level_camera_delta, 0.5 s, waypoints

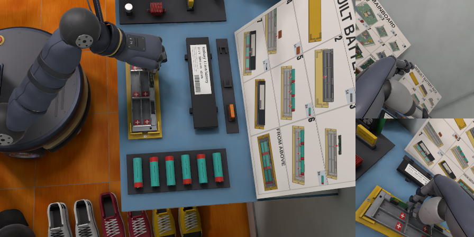R -15 765 365, 11 99 0, 99 -11 8, 0, tips 15 40 124, 23 50 125, 6 52 125, -10 41 57, -22 41 52. L -55 460 601, 48 -7 -87, -87 -3 -48, 96, tips 15 12 123, 21 -106 124, 4 -106 125, -13 -107 122, -28 -104 102. Base. Camera 808, 6 96 28, 100 -7 0

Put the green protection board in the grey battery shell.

R503504498501510501501t502517493i498490496m499492496r500501499l500500499 L500500500 B500500500
